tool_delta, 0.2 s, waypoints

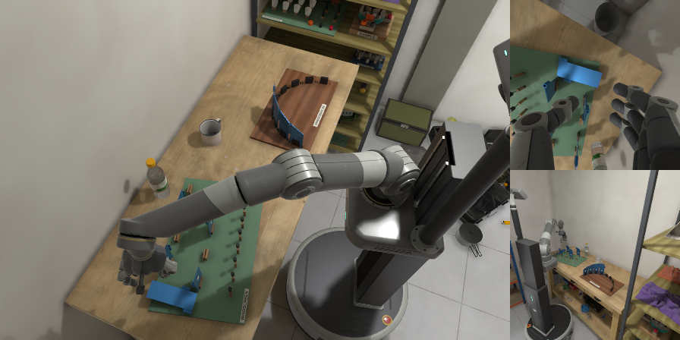R -310 1127 388, -12 99 1, -99 -12 0, 58, tips 0 -41 176, 30 40 178, 0 40 178, -30 40 178. Base. Camera 1338, 0 83 55, 100 0 0

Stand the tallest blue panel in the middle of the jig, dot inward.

R501496501500499486516t500491500i500508500m500508500r500508500 B500500500
